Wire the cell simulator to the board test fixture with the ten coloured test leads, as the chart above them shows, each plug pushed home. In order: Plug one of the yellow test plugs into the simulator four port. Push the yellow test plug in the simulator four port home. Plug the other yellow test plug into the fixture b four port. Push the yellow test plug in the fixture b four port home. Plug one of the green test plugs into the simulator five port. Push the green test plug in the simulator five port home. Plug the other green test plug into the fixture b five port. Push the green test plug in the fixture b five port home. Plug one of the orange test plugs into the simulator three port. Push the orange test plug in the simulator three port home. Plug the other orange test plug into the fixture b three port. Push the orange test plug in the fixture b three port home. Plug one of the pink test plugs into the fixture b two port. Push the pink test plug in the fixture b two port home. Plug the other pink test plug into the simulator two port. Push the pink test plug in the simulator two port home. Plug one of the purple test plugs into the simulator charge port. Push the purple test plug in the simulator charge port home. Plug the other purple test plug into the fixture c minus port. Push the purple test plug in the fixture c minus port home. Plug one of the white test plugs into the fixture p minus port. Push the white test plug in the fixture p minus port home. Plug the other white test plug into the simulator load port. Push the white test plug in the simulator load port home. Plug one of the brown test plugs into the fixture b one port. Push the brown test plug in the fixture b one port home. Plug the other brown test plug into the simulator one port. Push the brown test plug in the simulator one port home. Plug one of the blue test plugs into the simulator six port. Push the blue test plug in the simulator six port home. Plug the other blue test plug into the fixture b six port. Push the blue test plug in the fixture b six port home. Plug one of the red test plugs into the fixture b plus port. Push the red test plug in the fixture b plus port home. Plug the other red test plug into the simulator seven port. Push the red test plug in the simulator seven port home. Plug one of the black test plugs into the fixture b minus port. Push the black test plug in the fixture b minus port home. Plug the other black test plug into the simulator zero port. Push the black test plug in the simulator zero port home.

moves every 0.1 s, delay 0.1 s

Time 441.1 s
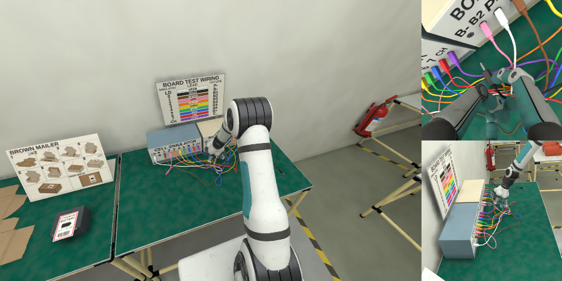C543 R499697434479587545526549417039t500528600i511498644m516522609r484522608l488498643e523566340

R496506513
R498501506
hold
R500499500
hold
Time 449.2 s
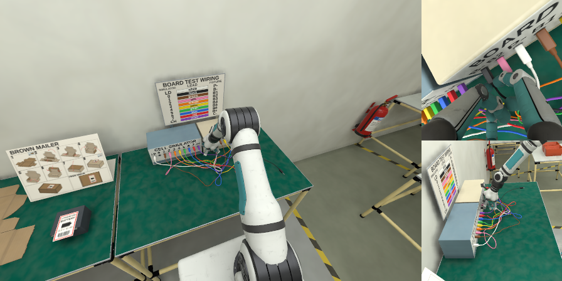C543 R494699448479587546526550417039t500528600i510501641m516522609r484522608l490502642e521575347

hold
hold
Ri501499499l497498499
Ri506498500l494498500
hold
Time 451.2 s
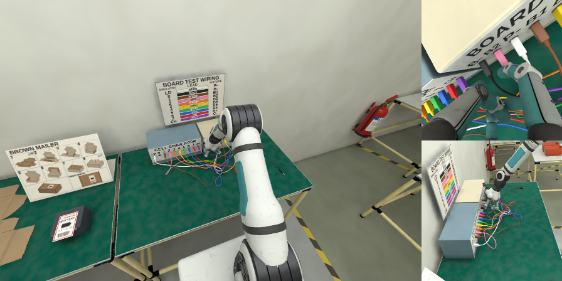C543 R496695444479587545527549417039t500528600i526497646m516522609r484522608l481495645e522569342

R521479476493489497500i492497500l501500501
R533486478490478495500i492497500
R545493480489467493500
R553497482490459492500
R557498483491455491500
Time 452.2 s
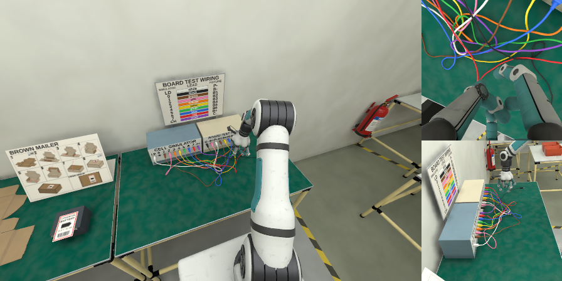C543 R543687424484599497599517503039t500528600i518494647m516522609r484522608l482495646e544568342

R553500492500453499500
R552499493500453500500
R551499494500453501500
R549500497497453503500
R548500499494453504500
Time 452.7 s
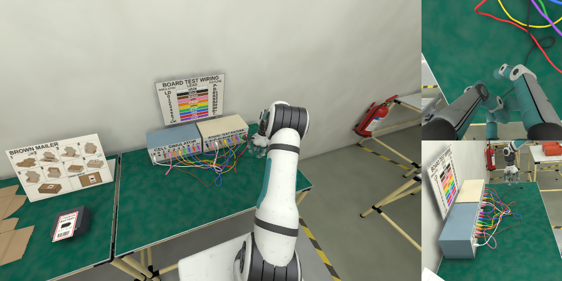C543 R572687420491599486559517579039t500528600i518494647m516522609r484522608l482495646e555576345

R547500500492453503500
R546501500491454501500
R544505500490455500500
R540511500490457499500
R533522501491464497500
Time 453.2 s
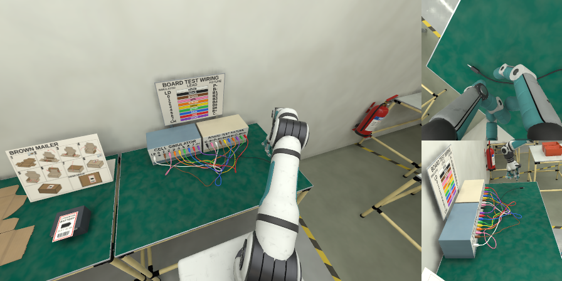C543 R597689420508594468479533592039t500528600i518494647m516522609r484522608l482495646e562594352

R524533501492472496500
R514538499494483496500
R507536497497492497500
R502525496499497498500
R500512497
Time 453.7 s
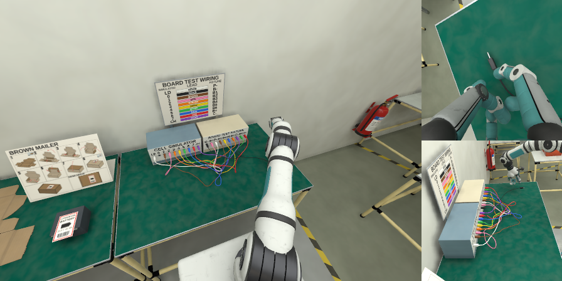C543 R608705420524590463450544574039t500528600i518494647m516522609r484522608l482495646e562608355

R499503498
hold
hold
hold
hold
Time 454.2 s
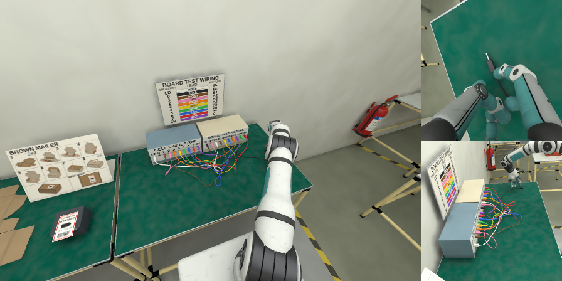C543 R608709420525589463450545574039t500528600i518494647m516522609r484522608l482495646e562610355

hold
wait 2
R499500497
R500503495500498500500
R502508492500496500500
R503512490500496500500
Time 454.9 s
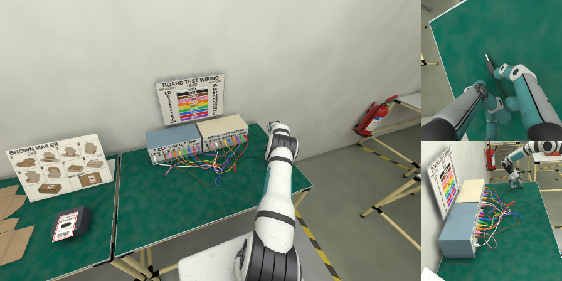C543 R608710419526589463449545573039t500528600i518494647m516522609r484522608l482495646e562609355

R503514491500497499500
R501514495
R500510498
R500504499
R499501498
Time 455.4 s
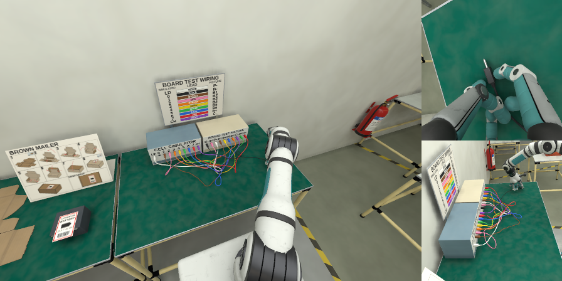C543 R610717416528589464446546571039t500528600i518494647m516522609r484522608l482495646e563610355

R499500498
hold
hold
Ri494502500l506502500
Ri487504493l513504493
Ri487504493l513504493
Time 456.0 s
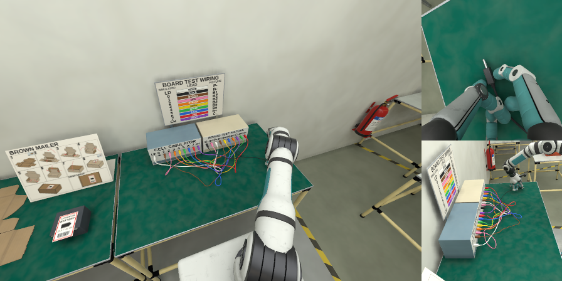C543 R609717416528589464446546571039t500528600i513496646m516522609r484522608l487496645e563611355

Ri487504492l513503492
Ri487503492l513501492
Rl513499492
hold
Ri487502492
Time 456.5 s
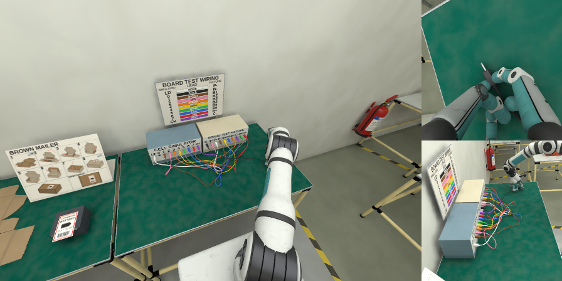C543 R609717416528589464446546571039t500528600i512498644m516522609r484522608l489499643e563611355

hold
hold
R499495499
R499490499
R499477499
R498463498501499501500
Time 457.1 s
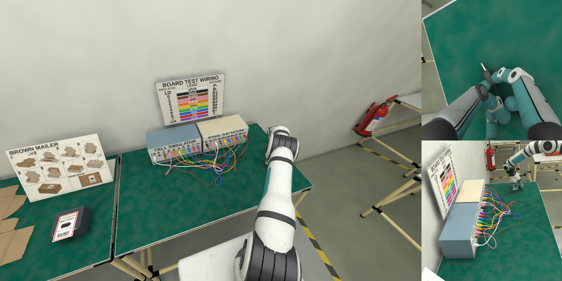C543 R609713416528589464446546571039t500528600i512497644m516522609r484522608l489499643e562607354

R492456498502496502500
R483457497502493502500
R470469496502488502500
R457481495502482503500
R445491493502477503500
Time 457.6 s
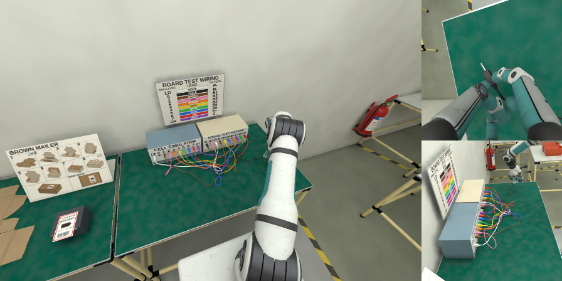C543 R600696415530591472435541564039t500528600i512497644m516522609r484522608l489499643e558587350

R437496492502473503500
R434498492502471504500
R432498492502471505500
R432499492501471504500
R433499492501470504500
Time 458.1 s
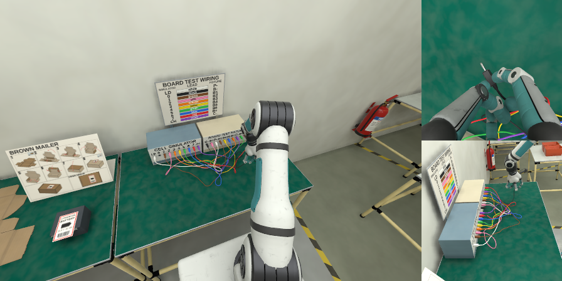C543 R561694412533594494408534518039t500528600i512497644m516522609r484522608l489499643e537566341

R433499492500470504500
R434499492499471503500
R434499492499471502500
R434499493500470502500
R434499493500470501500
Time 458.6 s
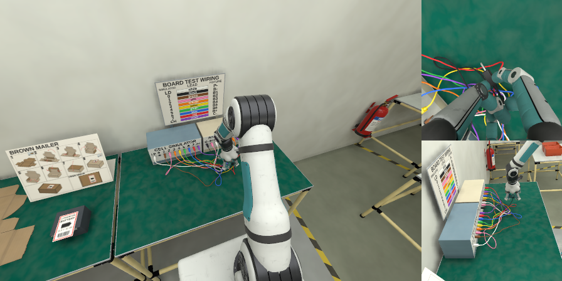C543 R525694408528595511412530464039t500528600i512497644m516522609r484522608l489499643e521559334

R435499493500471501500
R435499493500470500500
R435499493501470500500
R436500493502470500500
R436500493503470499500
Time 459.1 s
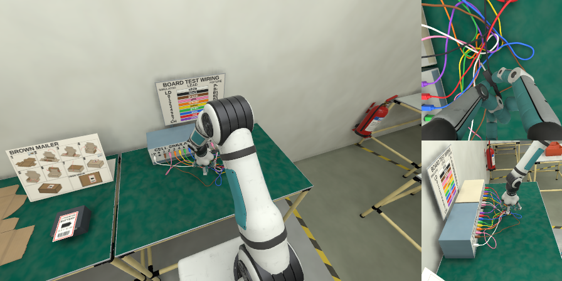C543 R488694405519595526445532423039t500528600i512497644m516522609r484522608l489499643e507559328

R436499493503471499500
R436499494503471500500
R437500494503470500500
R437499494503470500500
R440499495504471501500
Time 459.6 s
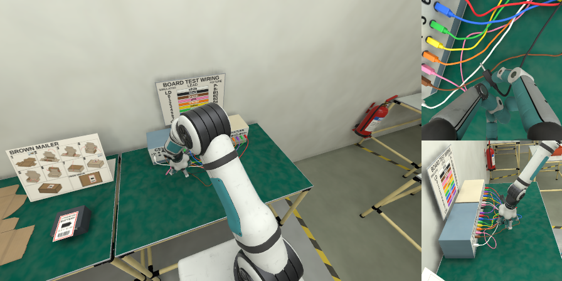C543 R452695402503593537496538407039t500528600i512497644m516522609r484522608l489499643e494562324

R444499497504473502500
R453501501503478501500
R462502506503483501500
R472504514503489502500
R481505520503494502500
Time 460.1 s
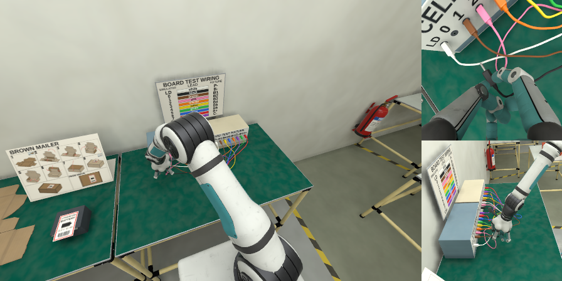C543 R427696404487590541529543415039t500528600i512497644m516522609r484522608l489499643e486569325

R489506522502498502500
R494505519
R497503512501500501500
R499500506
hold
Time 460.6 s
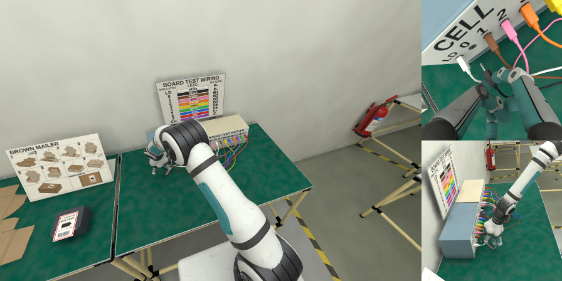C543 R423699413485589543530545416039t500528600i512497644m516522609r484522608l489499643e484576329

hold
R501499500
hold
hold
hold
R501499500501501500500
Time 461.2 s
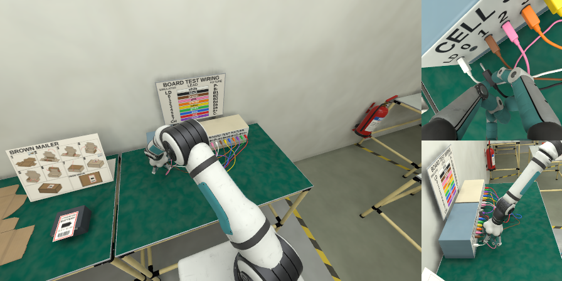C543 R423699413485589543530546416039t500528600i512497644m516522609r484522608l489499643e484576329

R501499501501503501500
R500499504501504501500
R498499508502504501500
R497500511
R497500513
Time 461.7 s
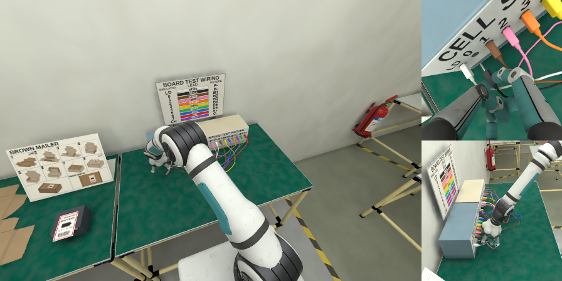C543 R421699417486588546525548416039t500528600i512497644m516522609r484522608l489499643e483578330

R497498512
R498499510
R499498506
R500498503
hold
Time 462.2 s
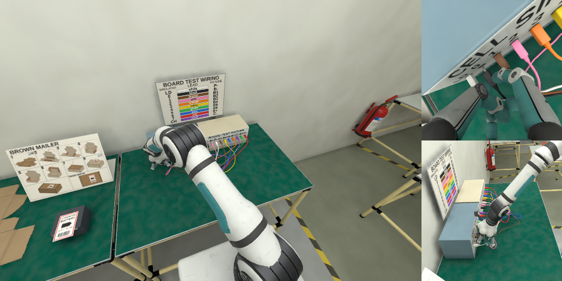C543 R420699421486588546525548416039t500528600i512498644m516522609r484522608l490500642e482582332

hold
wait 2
R501499502
R500499504
R499498505
R499498505
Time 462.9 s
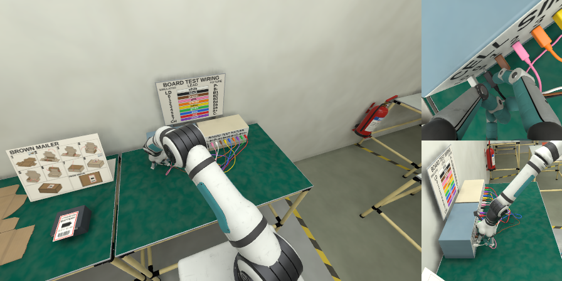C543 R420699422486588546525548416039t500528600i512500644m516522609r484522608l490501642e482583333

R500499504
R500500502
R501499500
R501498499
R501498499
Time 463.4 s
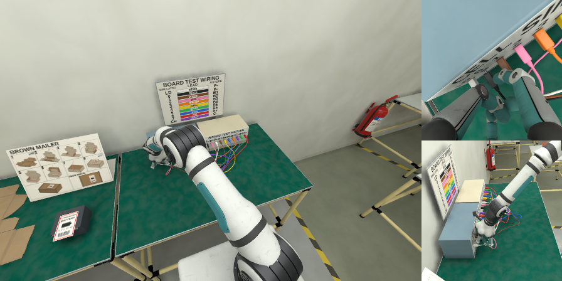C543 R419699423486588546525548416039t500528600i512500644m516522609r484522608l490501642e482583333

hold
hold
Ri506498500l494498500
hold
Ri506498500l494498500
R502499499i506498500l494499500
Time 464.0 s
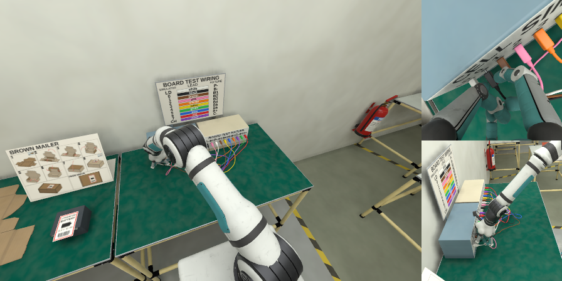C543 R419699423486588546525548416039t500528600i516498643m516522609r484522608l486499641e482583332

Ri506499500l494499500
Ri507500499l494499499
Ri508500500l494499499
Ri509500502l492499501
Ri508501504l490499503
